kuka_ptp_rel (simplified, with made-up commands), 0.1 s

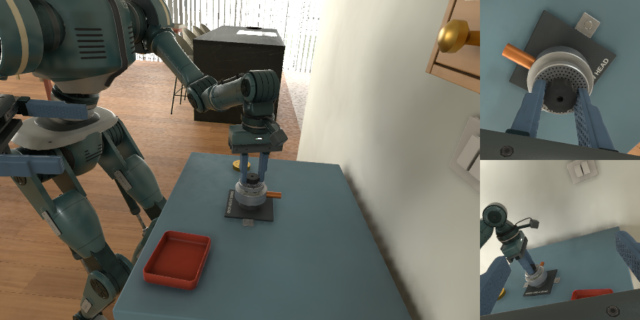R joints -10 21 50 130 -83 73 -29, 380 -347 269, 82 56 -7, 54 -82 -19, 110. L joints 53 -12 -35 62 22 -112 166, 524 -22 81, 0 2 -100, -80 -60 -1, 31. Torso joints 351. Base. Camera 717 -585 431, -33 82 -46, 91 40 6

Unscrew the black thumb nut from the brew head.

R: PTP_REL {A1 0.04, A2 0.03, A3 -0.10, A4 -0.02, A5 -0.09, A6 -0.04, A7 0.03}
L: PTP_REL {A1 0.19, A2 0.01, A3 0.15, A4 -0.56, A5 0.02, A6 0.08, A7 0.00}
L: GRIP(26.1)
